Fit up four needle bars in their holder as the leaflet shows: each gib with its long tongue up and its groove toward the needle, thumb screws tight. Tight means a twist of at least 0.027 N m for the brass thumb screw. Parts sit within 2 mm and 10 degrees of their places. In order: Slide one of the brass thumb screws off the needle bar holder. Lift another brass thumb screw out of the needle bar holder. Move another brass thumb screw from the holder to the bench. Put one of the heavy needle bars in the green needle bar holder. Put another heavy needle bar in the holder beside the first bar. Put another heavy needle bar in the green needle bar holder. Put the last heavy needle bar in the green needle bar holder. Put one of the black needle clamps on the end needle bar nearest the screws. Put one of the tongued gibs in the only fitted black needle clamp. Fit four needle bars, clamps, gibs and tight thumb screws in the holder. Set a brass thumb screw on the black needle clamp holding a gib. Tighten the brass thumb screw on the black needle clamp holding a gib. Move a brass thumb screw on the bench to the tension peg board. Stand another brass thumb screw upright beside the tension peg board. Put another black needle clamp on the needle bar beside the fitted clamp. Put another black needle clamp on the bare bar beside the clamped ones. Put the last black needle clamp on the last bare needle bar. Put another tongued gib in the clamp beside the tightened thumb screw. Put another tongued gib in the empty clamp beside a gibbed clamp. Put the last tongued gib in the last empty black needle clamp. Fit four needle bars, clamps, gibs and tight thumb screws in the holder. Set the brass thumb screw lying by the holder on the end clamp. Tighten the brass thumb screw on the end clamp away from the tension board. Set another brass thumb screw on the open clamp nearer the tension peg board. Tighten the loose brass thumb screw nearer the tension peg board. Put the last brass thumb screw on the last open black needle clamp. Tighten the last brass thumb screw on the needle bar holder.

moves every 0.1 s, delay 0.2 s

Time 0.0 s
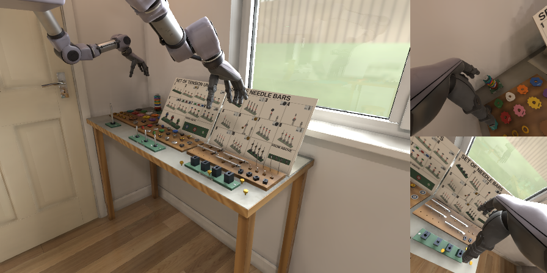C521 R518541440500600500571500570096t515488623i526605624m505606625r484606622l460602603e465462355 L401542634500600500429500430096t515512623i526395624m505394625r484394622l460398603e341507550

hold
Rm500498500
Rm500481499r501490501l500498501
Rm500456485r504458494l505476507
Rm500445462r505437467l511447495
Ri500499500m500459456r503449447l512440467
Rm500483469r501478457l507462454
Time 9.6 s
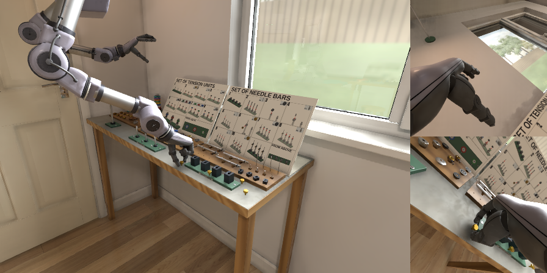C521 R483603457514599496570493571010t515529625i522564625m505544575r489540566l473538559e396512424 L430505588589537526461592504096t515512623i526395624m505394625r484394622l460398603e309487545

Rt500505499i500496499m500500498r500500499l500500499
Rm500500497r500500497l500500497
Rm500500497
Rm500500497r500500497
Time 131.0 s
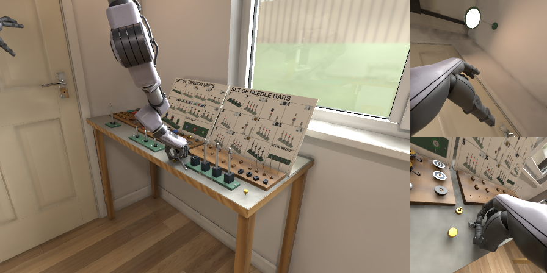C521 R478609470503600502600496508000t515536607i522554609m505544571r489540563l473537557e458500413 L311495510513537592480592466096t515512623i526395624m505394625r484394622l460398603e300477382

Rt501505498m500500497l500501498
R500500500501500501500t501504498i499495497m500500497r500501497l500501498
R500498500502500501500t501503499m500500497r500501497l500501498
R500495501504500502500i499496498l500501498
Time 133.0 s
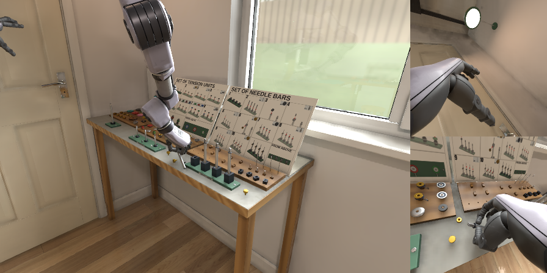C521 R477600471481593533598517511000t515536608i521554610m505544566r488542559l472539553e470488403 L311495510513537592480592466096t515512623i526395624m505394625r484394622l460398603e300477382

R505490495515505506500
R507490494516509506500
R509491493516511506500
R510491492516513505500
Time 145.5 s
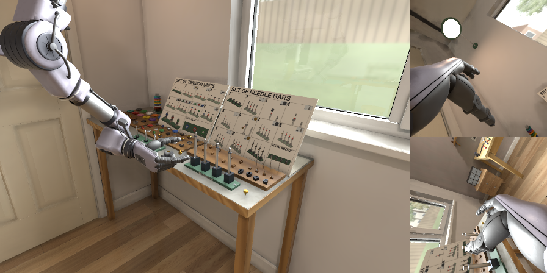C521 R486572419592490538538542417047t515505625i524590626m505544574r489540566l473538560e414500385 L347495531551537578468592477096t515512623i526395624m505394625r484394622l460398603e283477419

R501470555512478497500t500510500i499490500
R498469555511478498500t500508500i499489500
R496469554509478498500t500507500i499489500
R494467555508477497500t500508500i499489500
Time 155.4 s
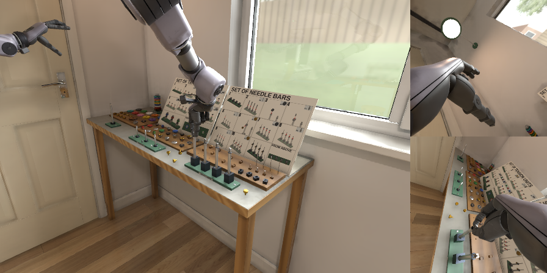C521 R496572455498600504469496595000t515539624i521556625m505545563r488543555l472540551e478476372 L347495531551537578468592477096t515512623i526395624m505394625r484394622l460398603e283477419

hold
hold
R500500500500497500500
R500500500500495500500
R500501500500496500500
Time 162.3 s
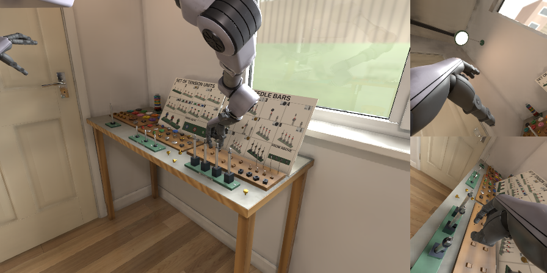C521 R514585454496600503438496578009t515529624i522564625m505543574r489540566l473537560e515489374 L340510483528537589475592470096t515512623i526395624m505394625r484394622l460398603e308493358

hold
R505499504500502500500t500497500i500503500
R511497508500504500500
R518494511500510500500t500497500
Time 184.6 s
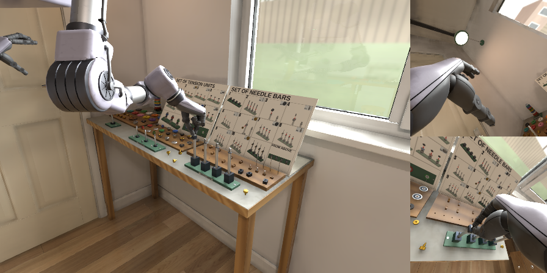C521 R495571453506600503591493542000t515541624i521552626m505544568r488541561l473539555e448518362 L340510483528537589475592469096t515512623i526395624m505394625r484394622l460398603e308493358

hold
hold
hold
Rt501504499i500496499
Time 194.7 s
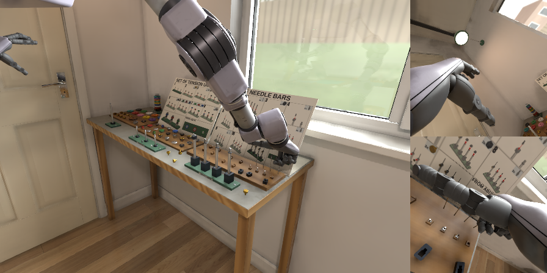C521 R569600435500600501571500570000t623519542i520531588m505533582r489538559l473536554e504501375 L340510483528537589475592469096t515512623i526395624m505394625r484394622l460398603e308493358

hold
hold
hold
R500498500
R500496500
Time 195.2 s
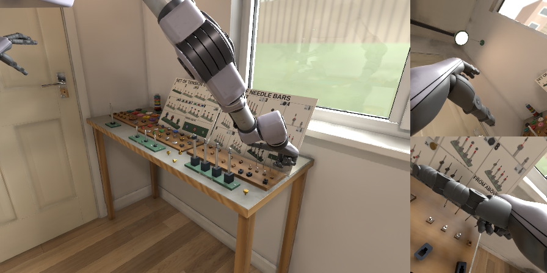C521 R569601435500600500571500570000t623519542i520531588m505533582r489538559l473536554e503503376 L340510483528537589475592469096t515512623i526395624m505394625r484394622l460398603e308493358

R500494500
R500491500
R500485503
R500478507
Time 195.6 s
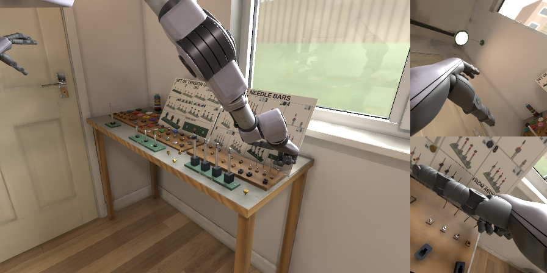C521 R569599436500600500571500570000t623519542i520531588m505533582r489538559l473536554e504502375 L340510483528537589475592469096t515512623i526395624m505394625r484394622l460398603e308493358

R497471514499499500500
R493465520
R486461526
R479458530500500499500
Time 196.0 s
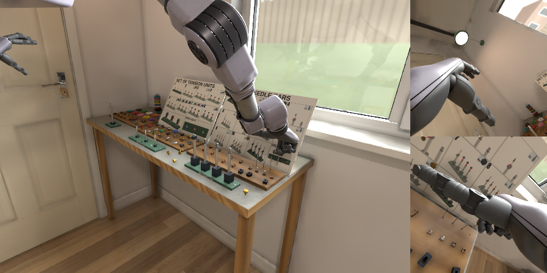C521 R568589440500600500571500570000t623519542i520531588m505533582r489538559l473536554e509495371 L340510483528537589475592469096t515512623i526395624m505394625r484394622l460398603e308493358

R470461530
R462465529500499499500
R455470526499499499500
R450476523
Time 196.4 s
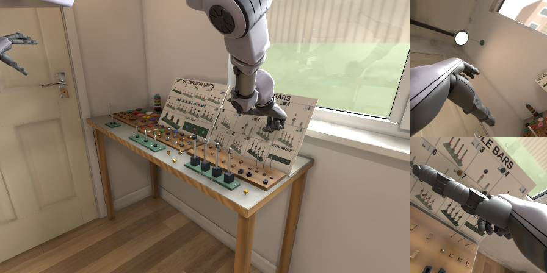C521 R558572452502600499571499570000t623519542i520531588m505533582r489538559l473536554e517482369 L340510483528537589475592469096t515512623i526395624m505394625r484394622l460398603e308493358

R446481519499499500500
R444485514499499499500
R442489510
R439493506499499499500
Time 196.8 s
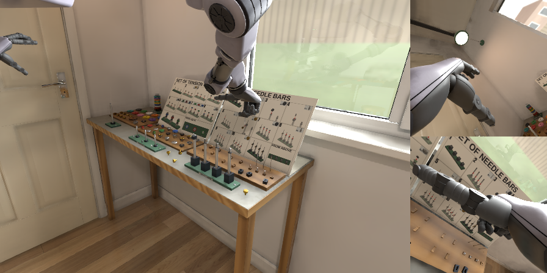C521 R537562461504600498570499571000t623519542i520531588m505533582r489538559l473536554e517481368 L340510483528537589475592469096t515512623i526395624m505394625r484394622l460398603e308493358

R440497499
R441501492499500499500
R446506484499500499500
R455509480499499499500
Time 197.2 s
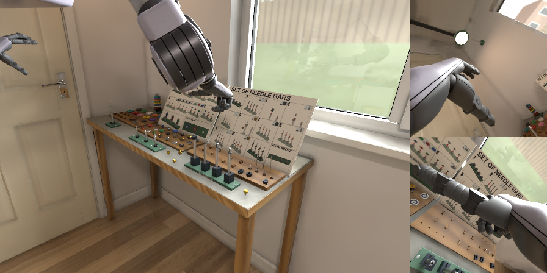C521 R513559463506600497569498572000t623519542i520531588m505533582r489538559l473536554e493505364 L340510483528537589475592469096t515512623i526395624m505394625r484394622l460398603e308493358

R468512478
R479512481499500500500
R490510488
R496507494
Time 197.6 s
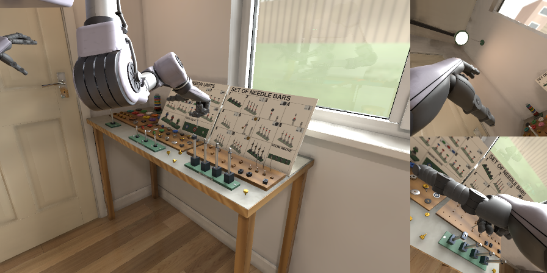C521 R495563455507600496569498572000t623519542i520531588m505533582r489538559l473536554e461515359 L339510483528537589475592469096t515512623i526395624m505394625r484394622l460398603e308493358

R499504498
hold
hold
hold
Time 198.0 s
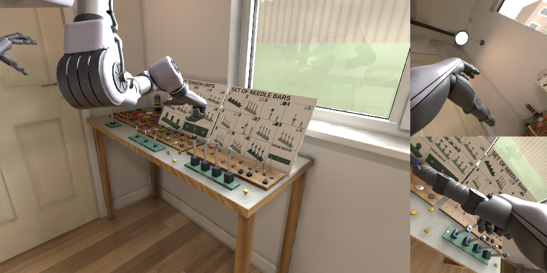C521 R493566452507600496569498572000t623519542i520531588m505533582r489538559l473536554e456514357 L340510483528537589475592469096t515512623i526395624m505394625r484394622l460398603e308493358

hold
hold
hold
R501500501
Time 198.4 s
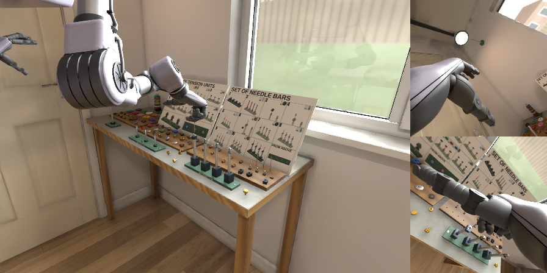C521 R493566452507600496569498572000t623519542i520531588m505533582r489538559l473536554e456514357 L340510483528537589475592469096t515512623i526395624m505394625r484394622l460398603e308493358

hold
hold
hold
hold
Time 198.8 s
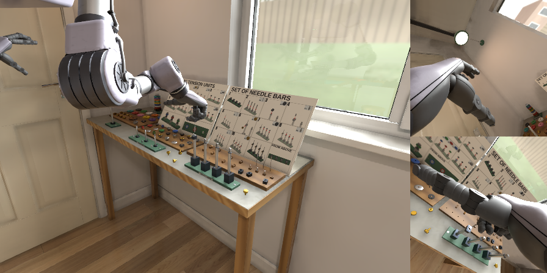C521 R494566453507600496569498572000t623519542i520531588m505533582r489538559l473536554e456514357 L340510483528537589475592469096t515512623i526395624m505394625r484394622l460398603e308493358

hold
hold
hold
R499500500500500499500
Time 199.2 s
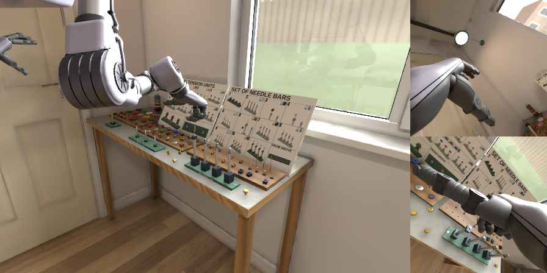C521 R494566453507600496569498572000t623519542i520531588m505533582r489538559l473536554e456514357 L340510483528537589475592469096t515512623i526395624m505394625r484394622l460398603e308493358

R498501500500500498500
R498502500
R500502500
R501502500
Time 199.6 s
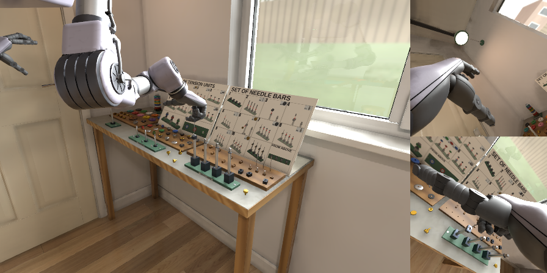C521 R493566453508600495569497572000t623519542i520531588m505533582r489538559l473536554e454515358 L340510483528537589475592469096t515512623i526395624m505394625r484394622l460398603e308493358

R500503500
R499503499
R498503498
hold
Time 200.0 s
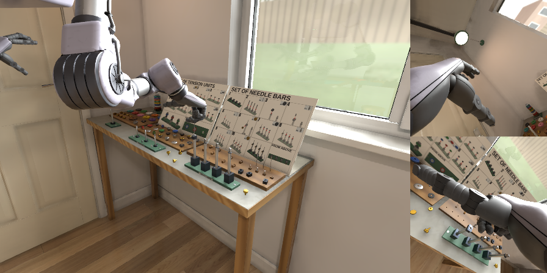C521 R493567453509600495569497572000t623519542i520531588m505533582r489538559l473536554e454515358 L340510483528537589475592469096t515512623i526395624m505394625r484394622l460398603e308493358

R499502499
R500502500
R500502500
R501501501
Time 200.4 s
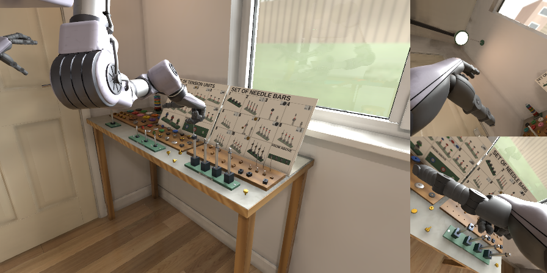C521 R493568452509600496569497572000t623519542i520531588m505533582r489538559l473536554e453514357 L340510483528537589475592469096t515512623i526395624m505394625r484394622l460398603e308493358

hold
R502500502
hold
R501501501
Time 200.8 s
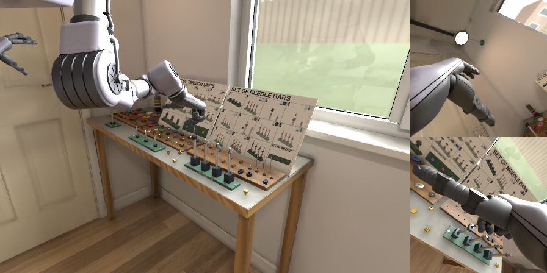C521 R493568452509600496569497572000t623519542i520531588m505533582r489538559l473536554e453515357 L340510483528537589475592469096t515512623i526395624m505394625r484394622l460398603e308493358

R500502500
R500503500
R500504500
hold
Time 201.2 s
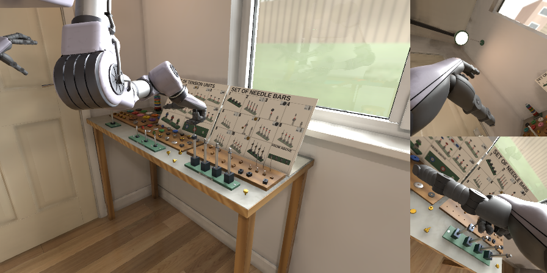C521 R493569453509600495569497572000t623519542i520531588m505533582r489538559l473536554e454515358 L340510483528537589475592469096t515512623i526395624m505394625r484394622l460398603e308493358

hold
hold
R500501500
R500502500
R500503500
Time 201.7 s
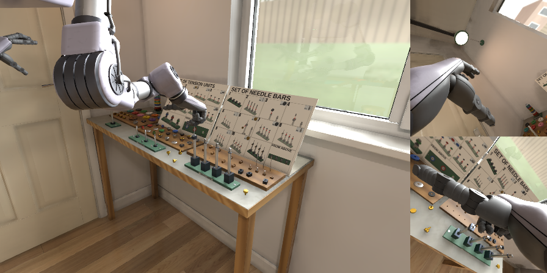C521 R493570453509600496569497572000t623519542i520531588m505533582r489538559l473536554e454515358 L340510483528537589475592469096t515512623i526395624m505394625r484394622l460398603e308493358

R500504500
R500504500
R500503500
hold
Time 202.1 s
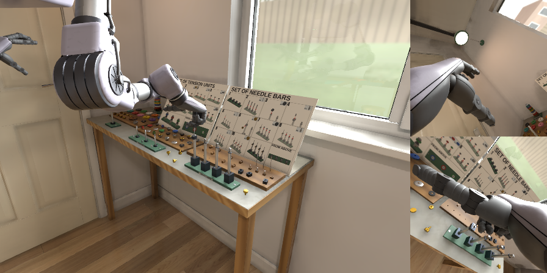C521 R493571453509600495569497572000t623519542i520531588m505533582r489538559l473536554e453515358 L340510483528537589475592469096t515512623i526395624m505394625r484394622l460398603e308493358

hold
hold
R499500499
R498500497
R496500496
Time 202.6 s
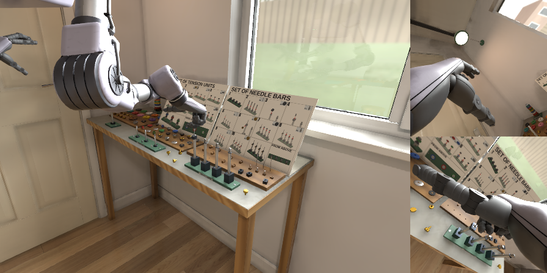C521 R493572453509600496569497572000t623519542i520531588m505533582r489538559l473536554e453515358 L340510483528537589475592469096t515512623i526395624m505394625r484394622l460398603e308493358

R495500495
R495500495
R495500495
R496500495
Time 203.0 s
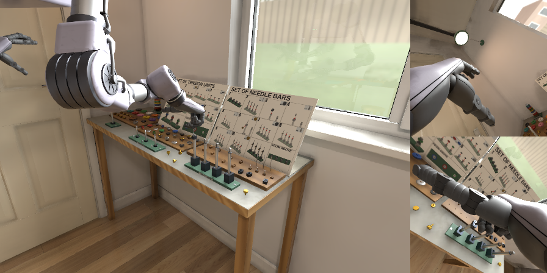C521 R492572451509600496569497572000t623519542i520531588m505533582r489538559l473536554e451514357 L340510483528537589475592469096t515512623i526395624m505394625r484394622l460398603e308493358

R497500497
R498500498
hold
hold
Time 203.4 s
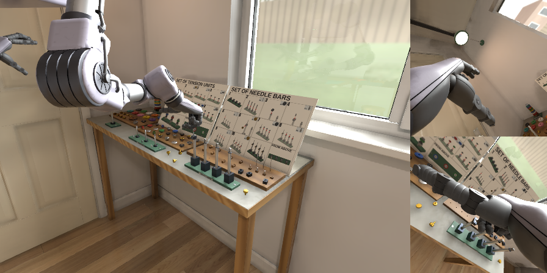C521 R490572449509600495569497572000t623519542i520531588m505533582r489538559l473536554e449514356 L340510483528537589475592469096t515512623i526395624m505394625r484394622l460398603e308493358

hold
hold
R500498500
R500495500
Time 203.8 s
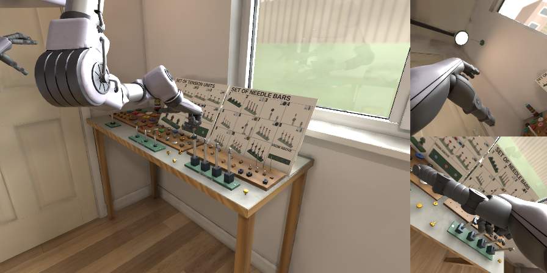C521 R490572449509600496569497572000t623519542i520531588m505533582r489538559l473536554e448513356 L340510483528537589475592469096t515512623i526395624m505394625r484394622l460398603e308493358

R500491500
R500487500
R501482500
R501477500
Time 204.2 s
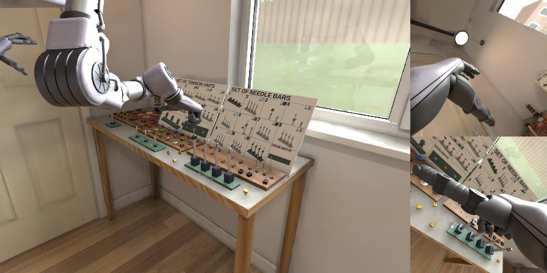C521 R490569449509600496569497572000t623519542i520531588m505533582r489538559l473536554e448513355 L340510483528537589475592469096t515512623i526395624m505394625r484394622l460398603e308493358

R500475500
R499476500
R500480500
R500485500
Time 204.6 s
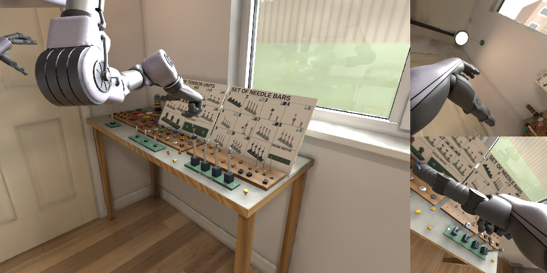C521 R490560449509600496569497572000t623519542i520531588m505533582r489538559l473536554e449513354 L340510483528537589475592469096t515512623i526395624m505394625r484394622l460398603e308493358

R500492500
hold
hold
B501501499
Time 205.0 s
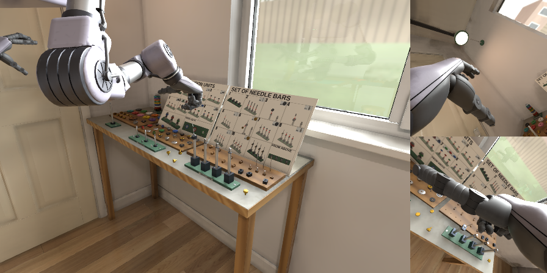C521 R490554449509600496569497572000t623519542i520531588m505533582r489538559l473536554e450513355 L340510483528537589475592469096t515512623i526395624m505394625r484394622l460398603e308493358

B503504494
B506509485
B511516473
B516523462
B521529452
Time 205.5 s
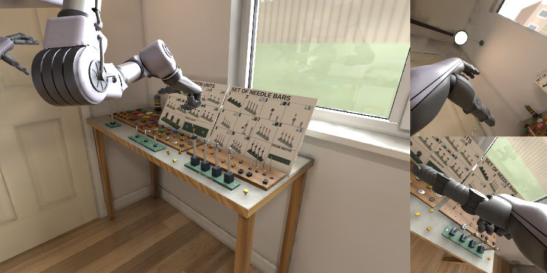C521 R489554448508600495571497570000t623519542i520531588m505533582r489538559l473536554e448513355 L340511486530537588474592470096t515512623i526395624m505394625r484394622l460398603e305493361

B525534444
B528539435
B532543428
B534545424
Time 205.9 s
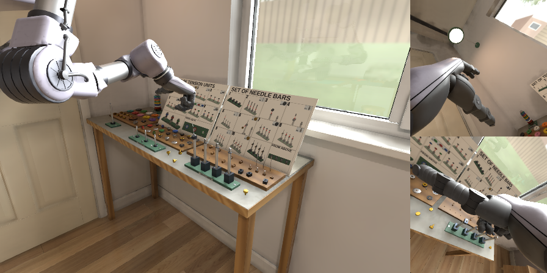C521 R484554445508600494581497559000t623519542i520531588m505533582r489538559l473536554e431513358 L342511504543537582470592474096t515512623i526395624m505394625r484394622l460398603e291493382

R501500500500500499500 B536548419
B537549418
R500500500 B537548419
B536547419
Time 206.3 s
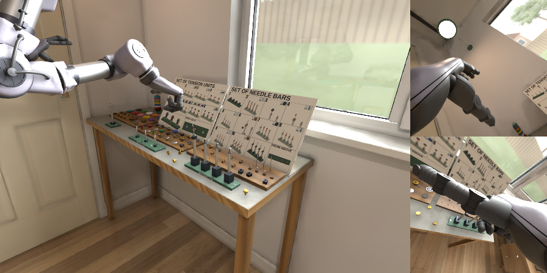C521 R475554441506600493592497539000t623519542i520531588m505533582r489538559l473536554e405513368 L350510531560537571465592482096t515512623i526395624m505394625r484394622l460398603e273493423

B534545423
B533543426
B530540433
B526535441
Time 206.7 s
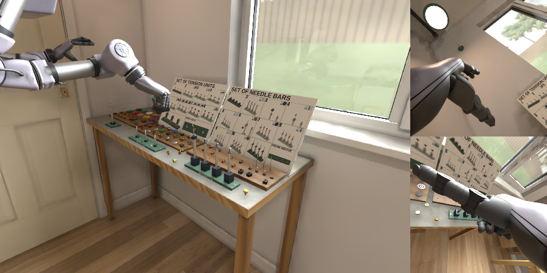C521 R466554439505600492598497517000t623519542i520531588m505533582r489538559l473536554e380513384 L364510555575537555462592490096t515512623i526395624m505394625r484394622l460398603e265493468

B521530450
B517524460
B512517471
B507511483
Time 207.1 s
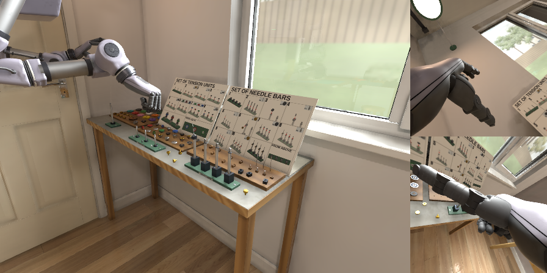C521 R459554440503600491600497501000t623519542i520531588m505533582r489538559l473536554e364513401 L378510571583537542461592497096t515512623i526395624m505394625r484394622l460398603e266493504

hold
hold
hold
hold
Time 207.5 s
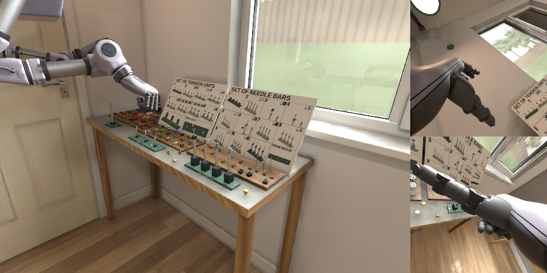C521 R457554440503600491600497496000t623519542i520531588m505533582r489538559l473536554e359513407 L382510575585537538461592498096t515512623i526395624m505394625r484394622l460398603e267493515

hold
R500501500 L500501500
R500505500e500505500 L500505500e500505500
R500512500e500512500 L500512500e500512500
